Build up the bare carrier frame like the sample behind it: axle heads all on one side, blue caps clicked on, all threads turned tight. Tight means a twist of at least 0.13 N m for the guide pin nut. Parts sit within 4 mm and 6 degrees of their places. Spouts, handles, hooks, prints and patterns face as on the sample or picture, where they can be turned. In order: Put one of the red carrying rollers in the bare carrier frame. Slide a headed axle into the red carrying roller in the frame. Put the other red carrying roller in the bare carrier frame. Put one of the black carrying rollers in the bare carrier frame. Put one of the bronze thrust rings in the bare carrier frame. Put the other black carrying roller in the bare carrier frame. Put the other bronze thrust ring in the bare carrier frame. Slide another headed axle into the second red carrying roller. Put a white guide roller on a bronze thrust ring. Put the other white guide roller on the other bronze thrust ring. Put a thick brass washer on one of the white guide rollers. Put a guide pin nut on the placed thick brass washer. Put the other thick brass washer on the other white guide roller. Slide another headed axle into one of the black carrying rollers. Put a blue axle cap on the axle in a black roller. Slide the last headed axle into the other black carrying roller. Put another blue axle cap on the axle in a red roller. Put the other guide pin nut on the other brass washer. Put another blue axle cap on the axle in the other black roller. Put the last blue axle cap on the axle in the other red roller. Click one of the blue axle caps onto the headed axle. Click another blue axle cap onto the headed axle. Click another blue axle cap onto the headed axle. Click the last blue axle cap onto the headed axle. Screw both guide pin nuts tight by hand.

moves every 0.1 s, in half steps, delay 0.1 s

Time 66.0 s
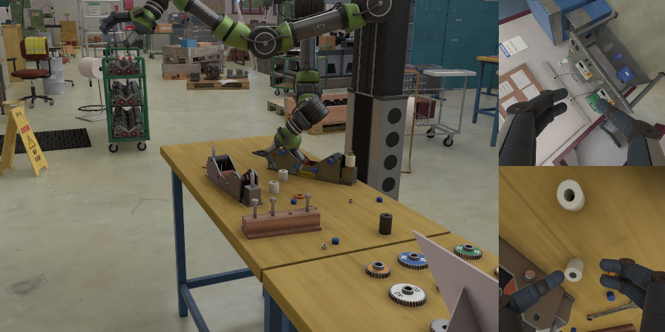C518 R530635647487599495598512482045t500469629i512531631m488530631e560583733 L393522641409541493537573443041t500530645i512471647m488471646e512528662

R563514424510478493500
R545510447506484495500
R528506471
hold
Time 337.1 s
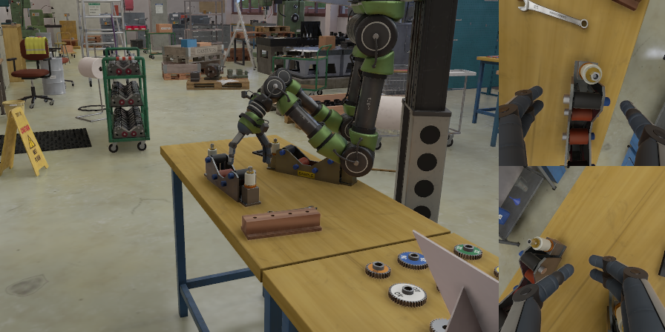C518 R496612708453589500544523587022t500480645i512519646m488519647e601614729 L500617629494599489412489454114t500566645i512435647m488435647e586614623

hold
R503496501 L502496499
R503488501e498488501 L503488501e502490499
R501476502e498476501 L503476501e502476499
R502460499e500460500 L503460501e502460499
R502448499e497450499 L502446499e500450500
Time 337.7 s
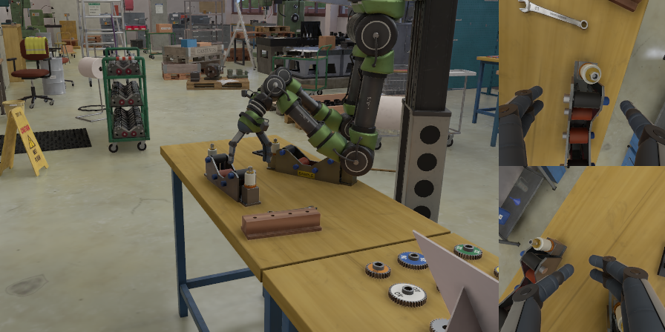C518 R496610709453589500544523587022t500480645i512519646m488519647e601613729 L500615629494599489412489454114t500566645i512435647m488435647e586613623

R504434498e493444499 L502434499e495444503
R503432501e493442499 L502432499e494442501
R503434501e493442499 L500434500e495442503
R503440501e496442500 L500438500e498444501
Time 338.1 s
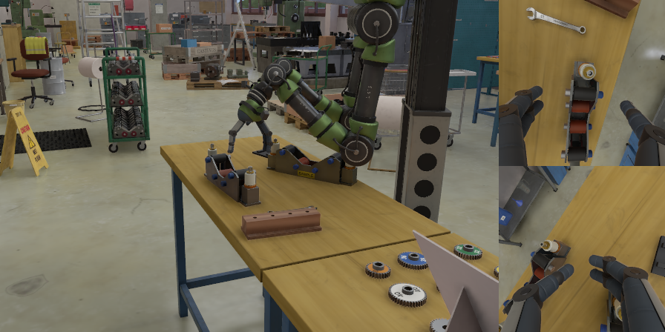C518 R496600708453588500544523587022t500480645i512519646m488519647e600604729 L500606629493599489412489454114t500566645i512435647m488435647e585604623

R502440499e497444499 L503440501e500444500
R502442499e497444499 L503442501e500444500
R502442499e497444499 L503442501e502444499
R503442501e498444501 L502444499e502444499
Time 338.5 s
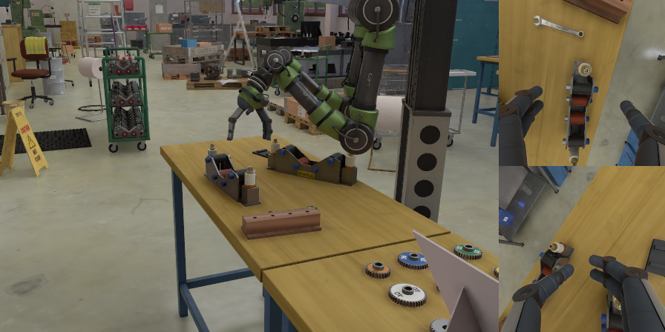C518 R496591709453589500544523587022t500480645i512519646m488519647e600595729 L500596629493599489412489454114t500566645i512435647m488435647e585595623

R503442501e498444501 L502444499e502444499
R503444501e500444500 L502444499e502444499
R502444499e500444500 L503444501e502444499
R502444499e500444500 L503444501e502444499
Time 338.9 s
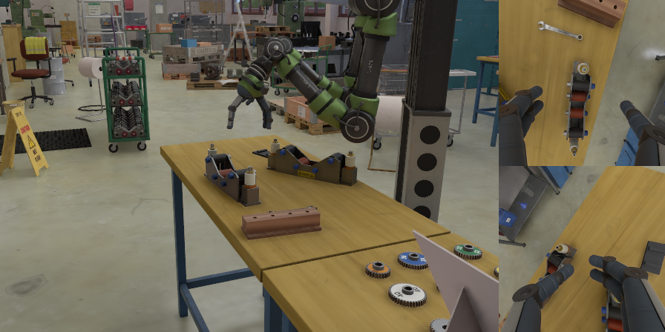C518 R496581709453589500544523587022t500480645i512519646m488519647e600586729 L500587629494599489412489454114t500566645i512435647m488435647e585586623

R502444499e500444500 L503444501e502444499
R503444501e500444500 L502444499e502444499
R503448501e502444499 L502446499e504444498
R503456501e507446501 L502456499e510446497
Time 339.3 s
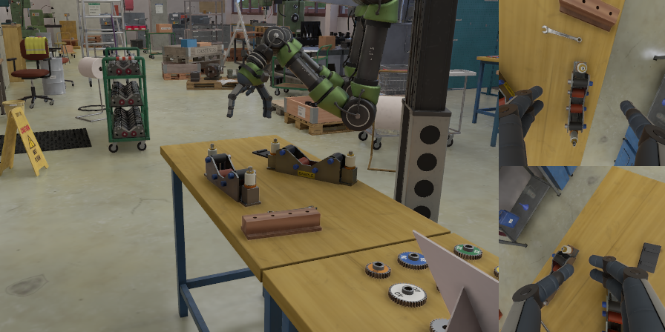C518 R496572709453588500544523587022t500480645i512519646m488519647e600577729 L500578629494599489412489454114t500566645i512435647m488435647e585577623

R502470499e504460500 L503470501e510460497
L503484501
hold
hold
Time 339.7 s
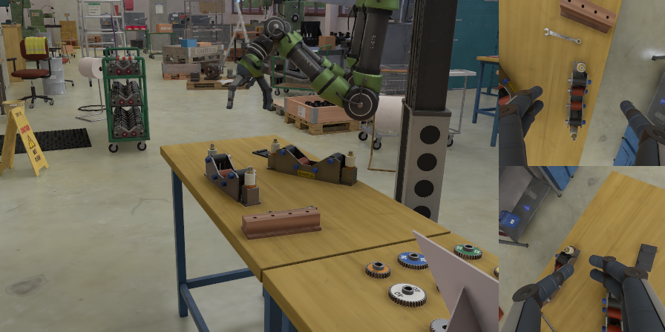C518 R496567709453589500544523587022t500480645i512519646m488519647e601569729 L500572629494599489412489455114t500566645i512435647m488435647e586569623

hold
B498500506
B495500518
B490499534
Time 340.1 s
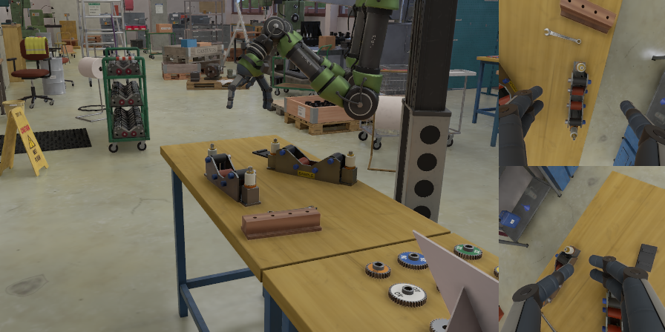C518 R495567708453589500544523587022t500480645i512519646m488519647e601569729 L500572628494599489412489454114t500566645i512435647m488435647e586569623

R508496498 B485499548
B481498560
R508496498 B479498568
B478497574
